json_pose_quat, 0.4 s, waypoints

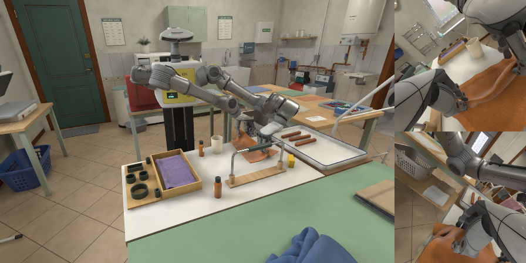R 431 327 862, 0 3 -100, -17 98 3, 32, tips 15 26 134, 25 75 136, 6 75 135, -11 76 132. L 593 363 847, 0 -3 -100, -21 98 -3, 0, tips 17 -41 135, 26 -54 136, 3 -54 135, -11 -51 131. Base. Camera 1399 -105 1344, -90 15 -41, 18 98 -3
{"right": {"position": [0.431, 0.327, 0.862], "rotation": [0.001, -0.087, 0.996, 0.016], "gripper": 0.032, "thumb": [0.015, 0.026, 0.134], "index": [0.025, 0.075, 0.136], "middle": [0.006, 0.075, 0.135], "ring": [-0.011, 0.076, 0.132]}, "left": {"position": [0.593, 0.363, 0.847], "rotation": [0.000, 0.106, -0.994, 0.017], "gripper": 0.000, "thumb": [0.017, -0.041, 0.135], "index": [0.026, -0.054, 0.136], "middle": [0.003, -0.054, 0.135], "ring": [-0.011, -0.051, 0.131]}, "base": [0.000, 0.000, 0.000]}

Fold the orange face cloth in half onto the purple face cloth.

{"right": {"position": [0.434, 0.333, 0.857], "gripper": 0.022, "thumb": [0.016, 0.031, 0.134], "index": [0.025, 0.068, 0.136], "middle": [0.006, 0.071, 0.135], "ring": [-0.011, 0.070, 0.132]}, "left": {"thumb": [0.023, -0.083, 0.112], "index": [0.018, -0.030, 0.124], "middle": [0.006, -0.044, 0.129], "ring": [-0.011, -0.051, 0.132]}}
